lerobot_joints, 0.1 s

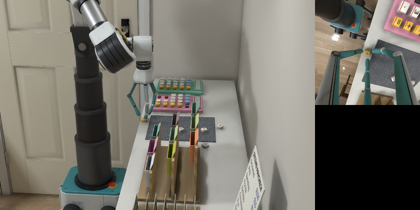R joints 47 51 -107 138 34 -80 108, 257 -131 32, 0 0 -100, 98 -21 -1, 34, tips 0 -24 200, 20 12 199, -20 12 200. Torso joints 488. Base. Camera 465 -1842 853, -8 91 -41, 100 9 0
{"j1.pos": 47.1, "j2.pos": 50.9, "j3.pos": -106.5, "j4.pos": 137.6, "j5.pos": 34.0, "j6.pos": -80.5, "j7.pos": 108.0, "grip.pos": 19, "thumb_x.pos": 0.0, "thumb_y.pos": -23.6, "thumb_z.pos": 199.9, "index_x.pos": 20.3, "index_y.pos": 11.7, "index_z.pos": 199.3, "middle_x.pos": -20.0, "middle_y.pos": 11.7, "middle_z.pos": 199.8, "t1.pos": 487.6, "forward.pos": 0.0, "left.pos": 0.0, "turn_left.pos": 0.0}

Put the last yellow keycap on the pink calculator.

{"j1.pos": 46.9, "j2.pos": 50.8, "j3.pos": -106.6, "j4.pos": 137.1, "j5.pos": 33.9, "j6.pos": -80.2, "j7.pos": 107.9, "grip.pos": 20, "thumb_x.pos": 0.0, "thumb_y.pos": -24.0, "thumb_z.pos": 199.8, "index_x.pos": 20.7, "index_y.pos": 11.6, "index_z.pos": 199.2, "middle_x.pos": -19.8, "middle_y.pos": 12.0, "middle_z.pos": 199.7, "t1.pos": 487.6, "forward.pos": 0.3, "left.pos": 0.0, "turn_left.pos": 0.0}
